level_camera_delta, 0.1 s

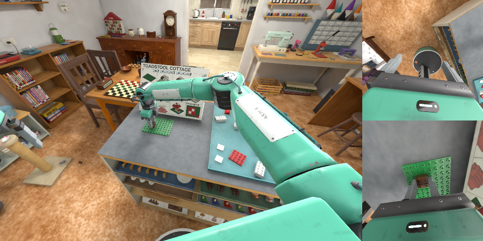R -167 529 540, 0 100 0, 22 0 98, 31. L -447 297 187, 0 100 -1, 81 0 58, 110. Base. Camera 561, 0 68 73, 100 0 0

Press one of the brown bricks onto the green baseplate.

R504502500500500500469 L500500500 B500500500
